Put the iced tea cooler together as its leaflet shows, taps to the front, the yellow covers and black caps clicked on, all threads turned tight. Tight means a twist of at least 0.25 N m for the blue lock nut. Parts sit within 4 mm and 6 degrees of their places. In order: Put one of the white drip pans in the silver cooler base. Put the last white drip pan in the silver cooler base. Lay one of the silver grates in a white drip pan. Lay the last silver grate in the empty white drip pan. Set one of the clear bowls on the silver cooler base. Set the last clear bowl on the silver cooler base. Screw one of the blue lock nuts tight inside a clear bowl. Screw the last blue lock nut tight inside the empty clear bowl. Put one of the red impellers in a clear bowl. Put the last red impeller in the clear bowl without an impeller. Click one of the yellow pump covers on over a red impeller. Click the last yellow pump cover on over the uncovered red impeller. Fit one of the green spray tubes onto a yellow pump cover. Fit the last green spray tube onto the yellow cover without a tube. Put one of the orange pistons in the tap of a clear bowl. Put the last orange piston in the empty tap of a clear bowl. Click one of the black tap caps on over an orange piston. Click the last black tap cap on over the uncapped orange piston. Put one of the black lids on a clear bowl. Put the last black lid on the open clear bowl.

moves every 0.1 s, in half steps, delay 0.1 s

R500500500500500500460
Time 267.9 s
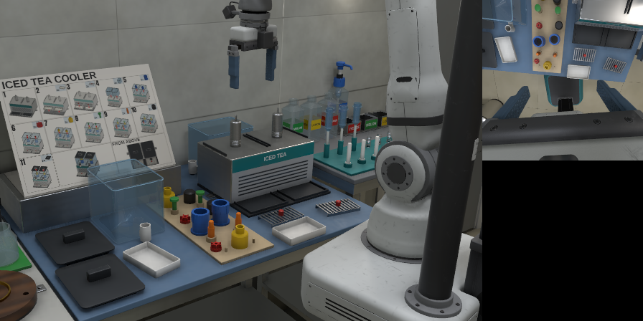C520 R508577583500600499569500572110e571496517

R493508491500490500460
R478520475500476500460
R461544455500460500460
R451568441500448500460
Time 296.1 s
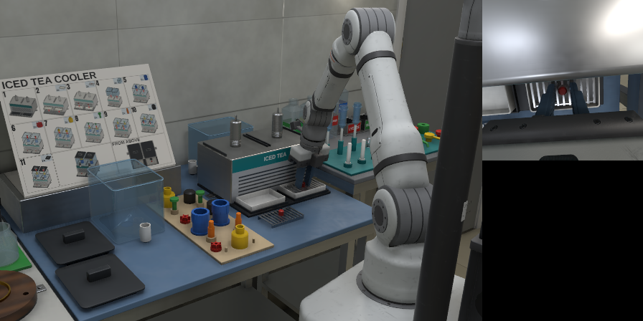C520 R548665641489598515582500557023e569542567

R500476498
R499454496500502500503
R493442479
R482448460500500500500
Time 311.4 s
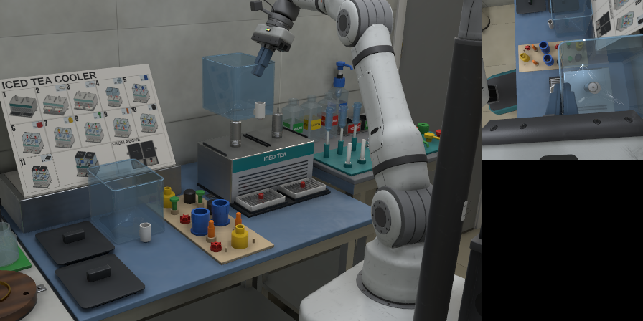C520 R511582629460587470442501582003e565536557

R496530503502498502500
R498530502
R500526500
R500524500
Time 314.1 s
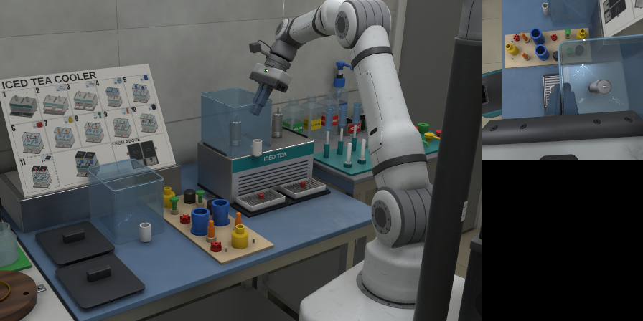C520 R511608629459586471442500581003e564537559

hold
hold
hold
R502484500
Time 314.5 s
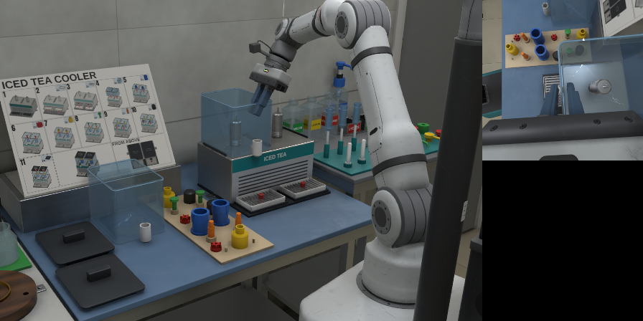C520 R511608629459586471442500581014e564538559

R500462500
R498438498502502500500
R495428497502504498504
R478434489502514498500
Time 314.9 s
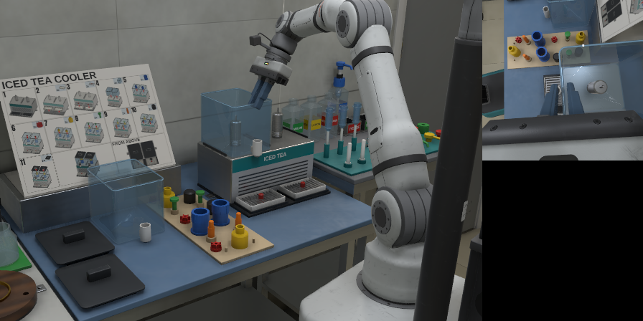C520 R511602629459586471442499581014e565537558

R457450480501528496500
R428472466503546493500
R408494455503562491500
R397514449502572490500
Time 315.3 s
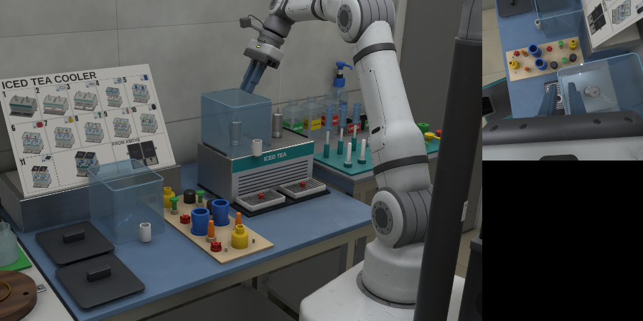C520 R503591625457588480458500591018e564532551

R395526449500574490500
R395534449500574490500
R398542451499574490500
R401548448497572490500
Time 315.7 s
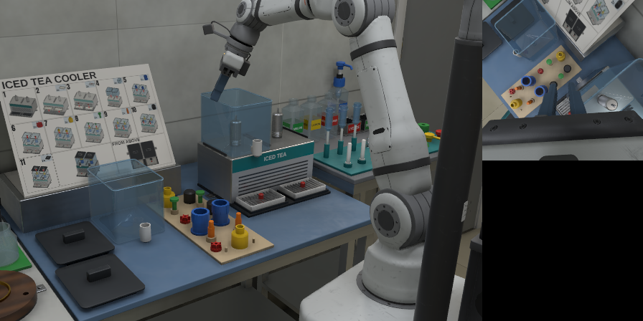C520 R482596615460592502506500600018e559528538

R405554449495570491500
R408560451495568491500
R410566451493566491500
R416574454493560493500
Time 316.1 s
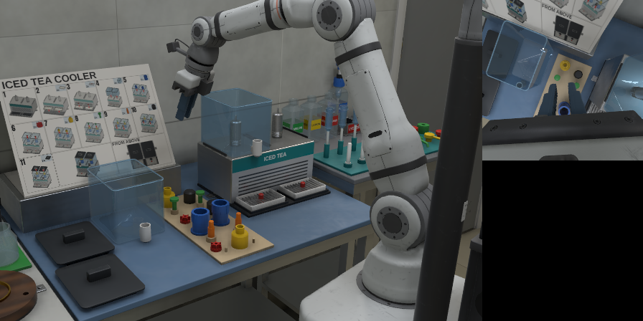C520 R463607604472595517552500586018e548530535

R427580458493554495500
R445576468495542497500
R467568481496526499500
R485546492498512500500
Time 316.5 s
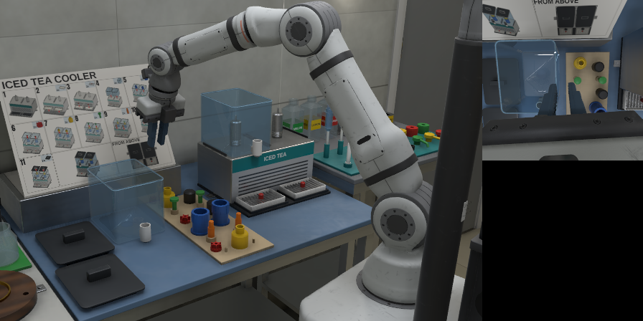C520 R448622596484596521579500561018e533538536

hold
R500502498
hold
hold
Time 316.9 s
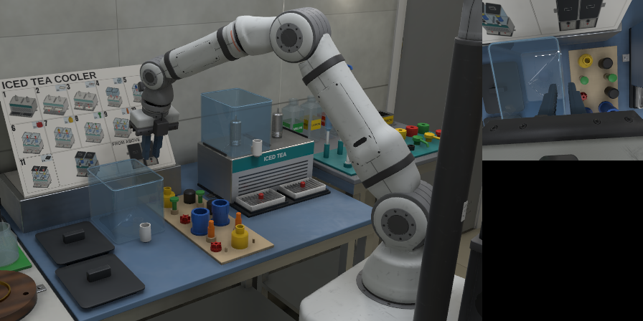C520 R446628595485597521582500557018e530540537

R498524500
R496548499
R496566499
R498564498500498500500
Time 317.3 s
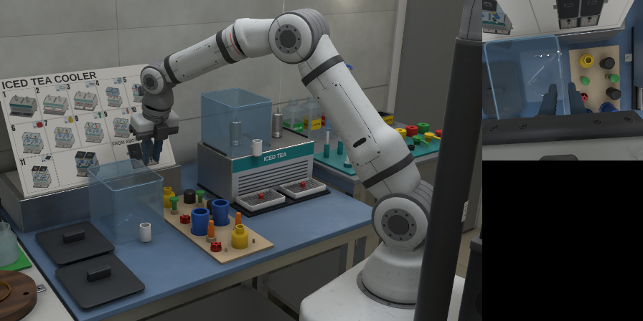C520 R446632595485597521582500557018e529541537

R502552500
R502538500
R500520500
hold
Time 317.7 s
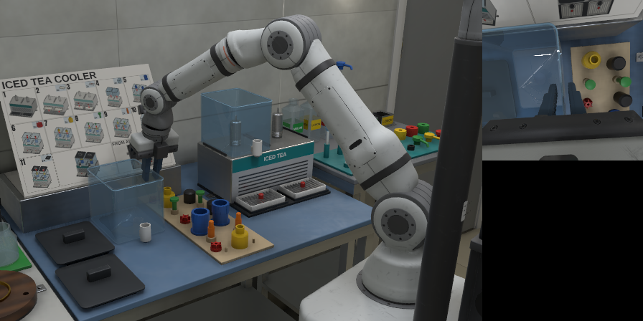C520 R446643595485597521582500558018e526544539

hold
hold
R500498500500500500482
hold
hold
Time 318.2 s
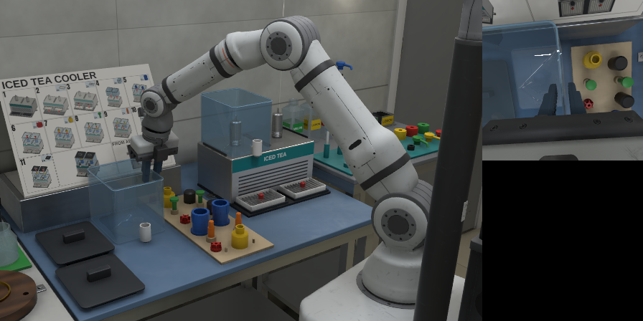C520 R446644595485597521582500557018e525545539

hold
hold
hold
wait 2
R502480500
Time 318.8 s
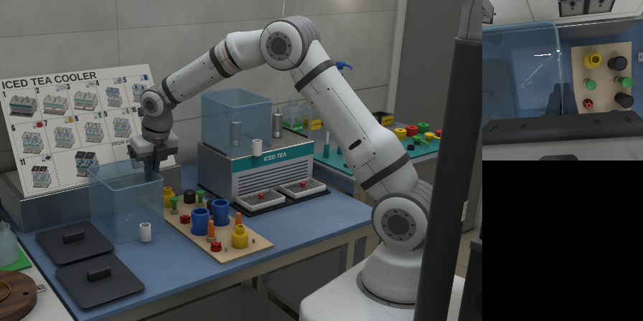C520 R446644595485597521582500558003e525545539

R502456500
R500422500
R500398498
R500382498
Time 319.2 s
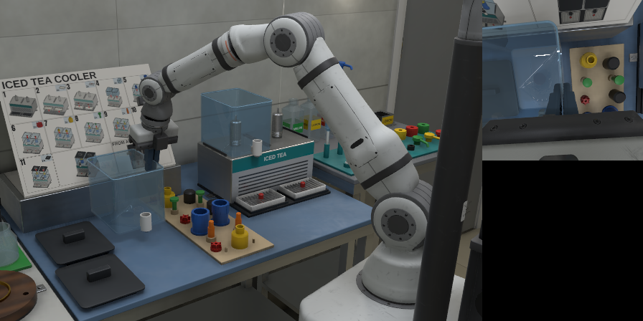C520 R446634595486597521582499558003e527543538

R502378498
R502378500
R502382500
R502394500
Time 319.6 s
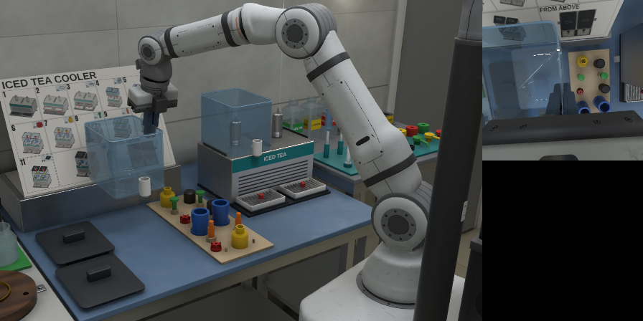C520 R446611595486597521582500558003e532538535

R502410500
R506432499
R514446498
R526454496
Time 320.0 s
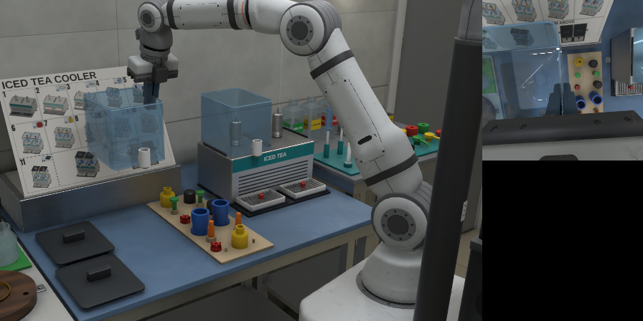C520 R447595595486597521582500558003e535536534

R536454495
R549456493
R562454493
R576454495
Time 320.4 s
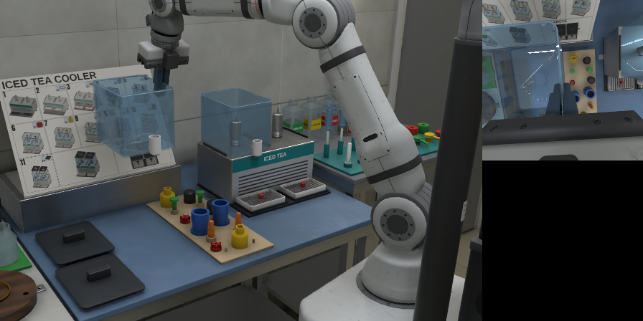C520 R454586593486597521582500558003e540532531

R584454495
R590456497
R595458500
R596462504
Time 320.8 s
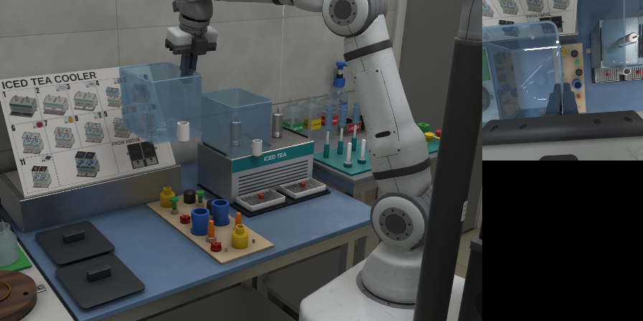C520 R471578593485597521582500558003e553526526

R594464508
R591466513
R588470517
R582474520
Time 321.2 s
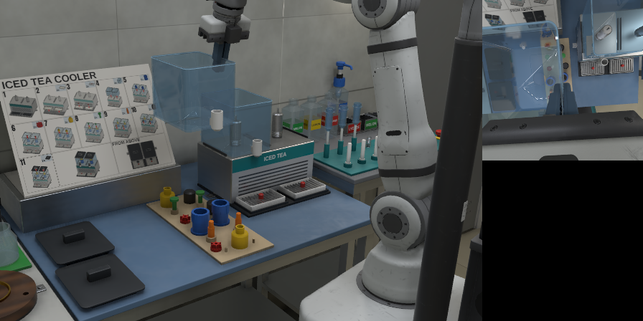C520 R490571595485597521582500558003e565522520

R579474525
R575476527
R573478531
R568480536
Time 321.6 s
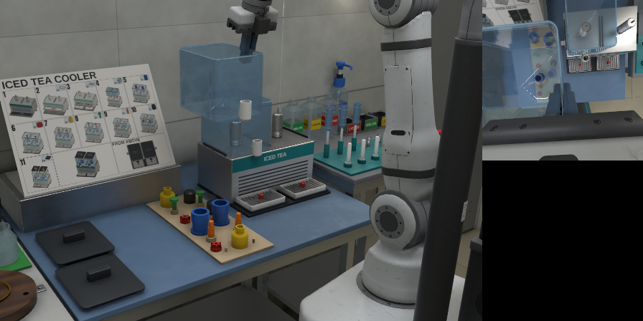C520 R505567600485597521582500558003e572520516

R565480541
R561484543
R559486546
R556486550
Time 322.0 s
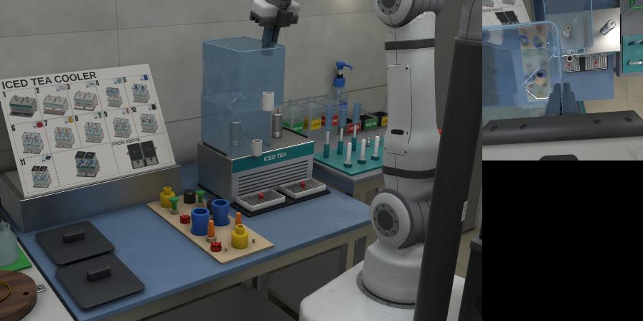C520 R518564609485597520582500558003e575520517

R553486555
R547490560
R546492564
R543492568
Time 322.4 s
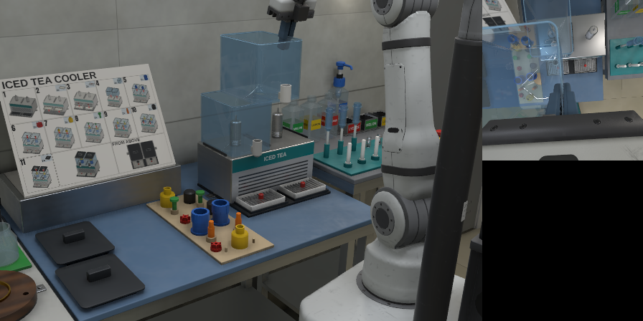C520 R529562620485597520582500558003e574521523

R541492571
R538496575
R534498580
R531502584
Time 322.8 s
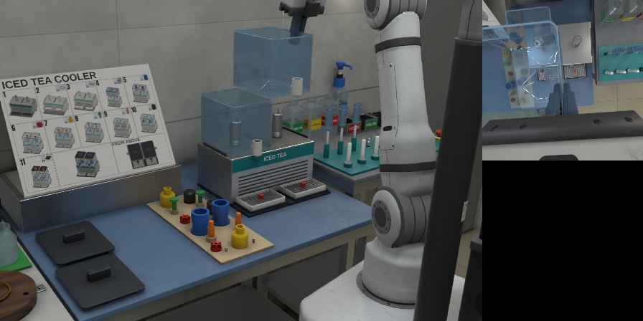C520 R537561635485597521582500558003e573524534

R527504587
R523508588
R519510588
R517514584
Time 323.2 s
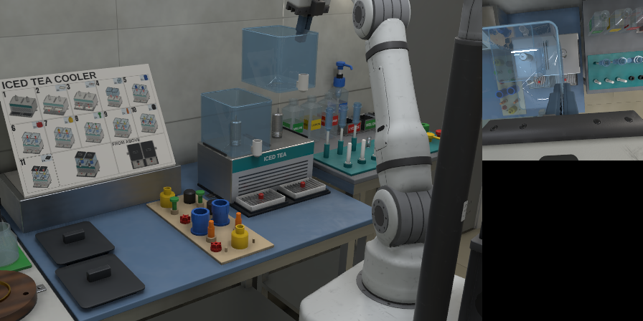C520 R542563653485597520582500558003e571531551

R512518579
R510522569500502500500
R507524560
R503526548
